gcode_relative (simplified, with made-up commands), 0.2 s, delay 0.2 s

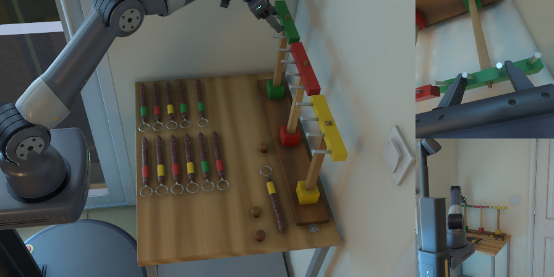R 741 350 316, 64 0 -77, 0 100 0, 70. Base. Camera 412 -746 1078, 8 65 -75, 99 -11 1

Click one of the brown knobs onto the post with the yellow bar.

G91 G1 X-24.2 Y-6.1 Z28.5 A0.2 B0.7 C-1.0 S39.9
